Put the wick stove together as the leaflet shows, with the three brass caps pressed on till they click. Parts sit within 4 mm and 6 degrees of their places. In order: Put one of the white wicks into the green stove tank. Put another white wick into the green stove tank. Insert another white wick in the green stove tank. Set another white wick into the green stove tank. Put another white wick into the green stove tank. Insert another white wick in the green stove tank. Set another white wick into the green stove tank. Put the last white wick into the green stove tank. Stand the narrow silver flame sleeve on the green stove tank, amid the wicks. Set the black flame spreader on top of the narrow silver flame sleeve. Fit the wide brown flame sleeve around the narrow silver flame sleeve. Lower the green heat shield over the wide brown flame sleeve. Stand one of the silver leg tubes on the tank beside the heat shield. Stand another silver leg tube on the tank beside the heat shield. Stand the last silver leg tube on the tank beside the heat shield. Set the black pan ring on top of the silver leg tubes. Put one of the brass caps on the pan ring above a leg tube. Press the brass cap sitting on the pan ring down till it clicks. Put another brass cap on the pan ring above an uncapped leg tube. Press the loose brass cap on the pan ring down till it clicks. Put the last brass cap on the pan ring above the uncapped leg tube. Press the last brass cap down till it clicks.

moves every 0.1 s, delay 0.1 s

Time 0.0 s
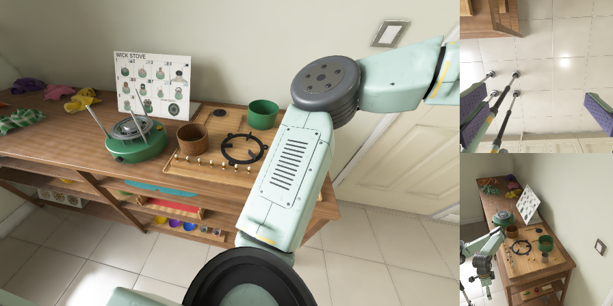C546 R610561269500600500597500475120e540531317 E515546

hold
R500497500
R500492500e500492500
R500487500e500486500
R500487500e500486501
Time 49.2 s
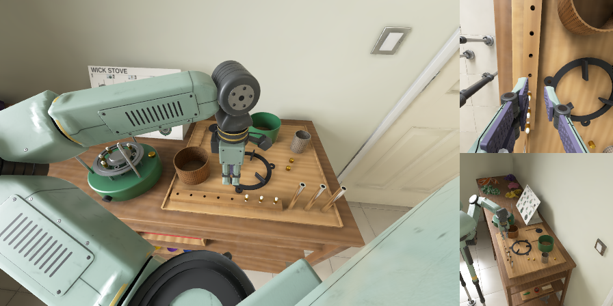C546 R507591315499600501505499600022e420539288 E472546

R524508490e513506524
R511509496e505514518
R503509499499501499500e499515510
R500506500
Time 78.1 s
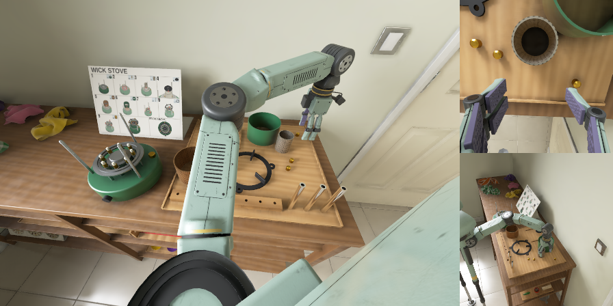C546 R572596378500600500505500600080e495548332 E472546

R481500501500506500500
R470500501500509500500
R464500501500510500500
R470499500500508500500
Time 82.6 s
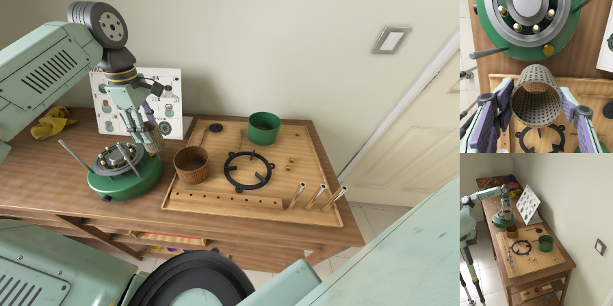C546 R428572345500600500504500600061e409542263 E472546

R442497496500498501500
R446500497500498501500
R463509498
R480516499500499501500e498502493
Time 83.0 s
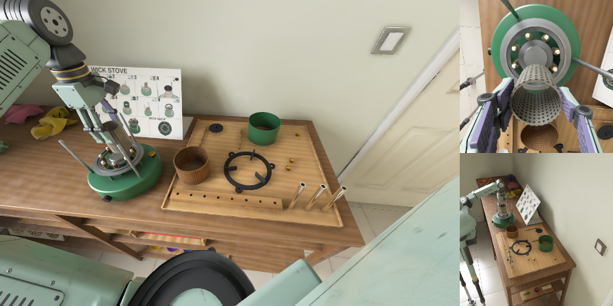C546 R407572344500600500501500600061e408545260 E472546

R493518501e500497492
R498515501e500498494
R500508500e500500497
hold
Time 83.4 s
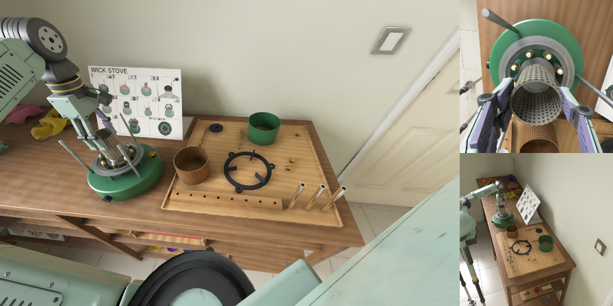C546 R404579344499600500501500600061e408544257 E472546

hold
hold
R500501501
R500502501500500499500
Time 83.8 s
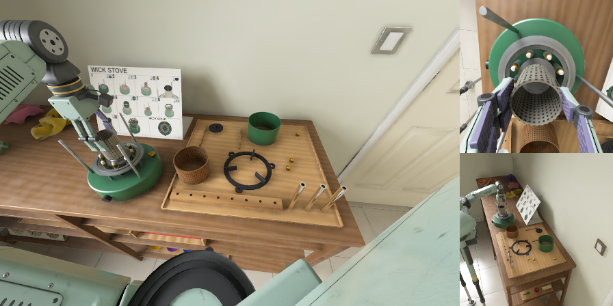C546 R404579344500600500501500600061e408544257 E472546

R500504501
R499505501
R500505501
R500505500
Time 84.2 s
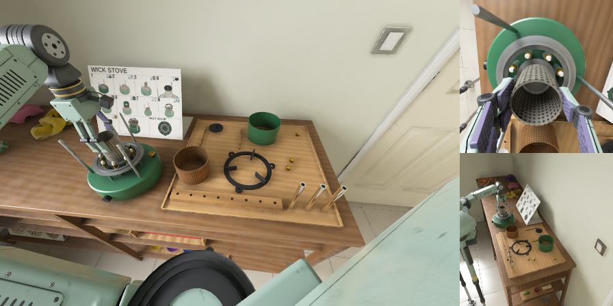C546 R404581344500600500501500600061e407545257 E472546

R500505500
R500505500
R500505500
R500503500
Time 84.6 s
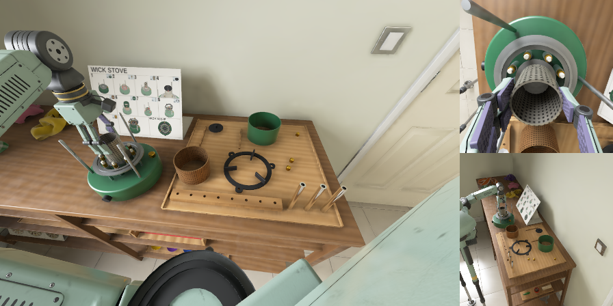C546 R404583344500600500501500600061e407546257 E472546

hold
hold
R500501500500500500512
hold
hold
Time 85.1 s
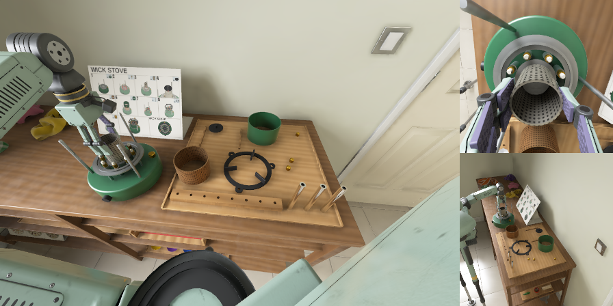C546 R404584344500600500501500600069e407547257 E472546

hold
hold
hold
R500493500
R500482500
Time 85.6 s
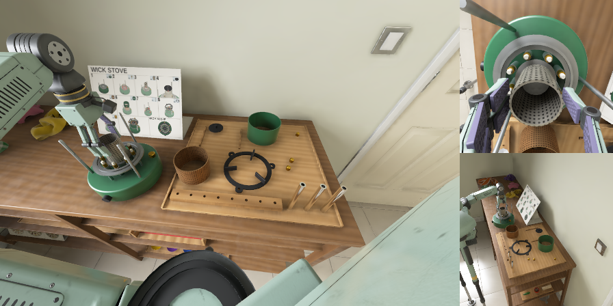C546 R404583344500600500501500600073e407546257 E472546

R502470501
R506460503
R517463510500500500460
R534472519500500500460
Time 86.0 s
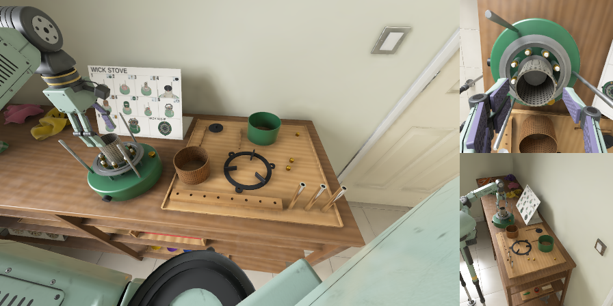C546 R407568346501600500501500600072e411539262 E472546

R545487527500501500460
R548501532500501500460
R547512535
R544519536500501500500
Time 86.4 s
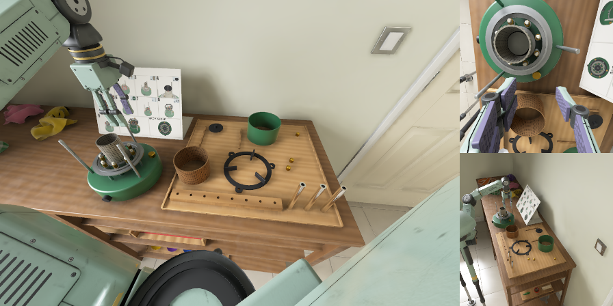C546 R425566358500600500502500600045e416536275 E472546

R542524537
R539526538
R539528538
R538529537501501500500
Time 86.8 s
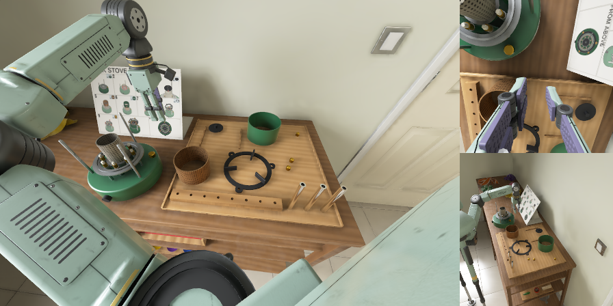C546 R443576374500600499502501600026e423540292 E472546

R537529538
R537529538
R537529538
R538529539501501500500
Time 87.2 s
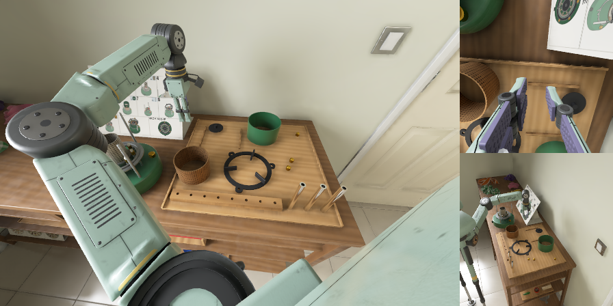C546 R462590393500600499503501600026e434547309 E472546

R538529538
R536528537
R531524532
R522518523
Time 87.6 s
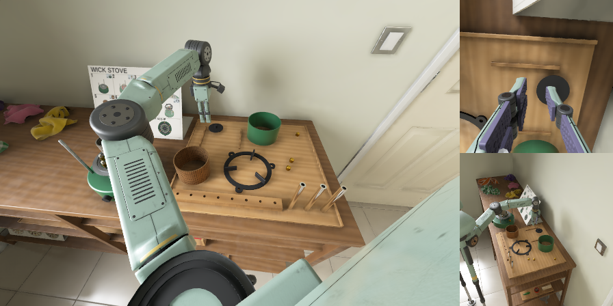C546 R476601407500600499504501600026e450554324 E472546

R512514514501501500500
R504513506
R500510501
hold
